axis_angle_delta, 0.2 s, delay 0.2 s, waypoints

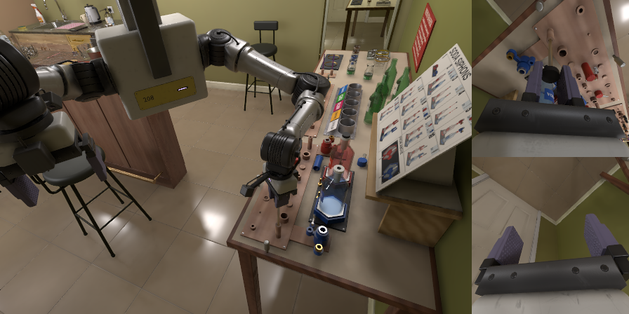R 567 -253 485, 0 0 -100, 0 100 0, 94. L 564 153 194, 0 -1 -100, -100 9 0, 25. Base. Camera 957 -108 751, -71 27 -65, 43 89 -10

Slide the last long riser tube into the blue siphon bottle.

right position: 0.0 0.0 0.0
left position: 0.0 0.0 5.0; rotation: 0.30 -0.92 0.27 0.1; gripper: 2.3
